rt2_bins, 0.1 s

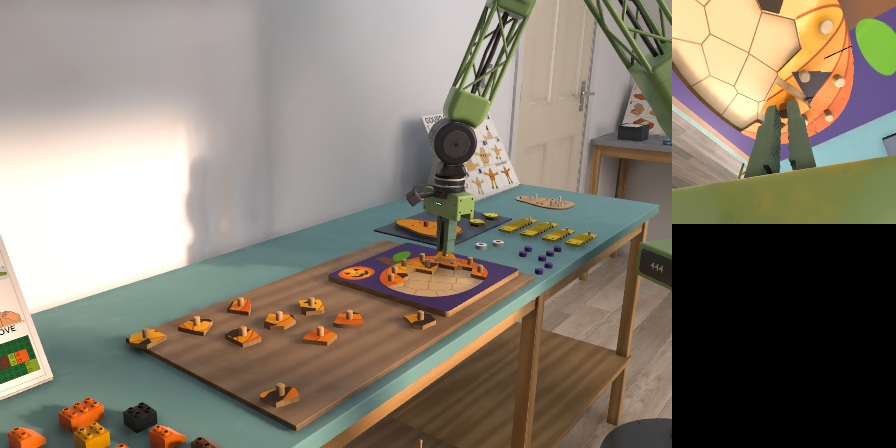R 654 -167 56, 1 0 -100, 22 -98 0, 10. Base. Camera 1265 1012 497, -29 -92 -28, -95 30 0

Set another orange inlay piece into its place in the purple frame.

0 128 128 124 128 128 128 235 128 128 128
